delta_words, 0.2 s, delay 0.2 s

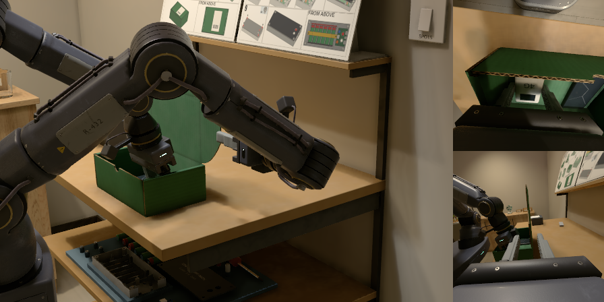R 1 343 1186, -61 0 80, 80 4 61, 36. L -146 486 1265, 21 97 15, -59 0 81, 55. Base. Camera 1287, -1 30 95, 100 3 0

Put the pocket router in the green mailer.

R right 0 open 1 L up 1 tipaway 0 open 15 B500500500
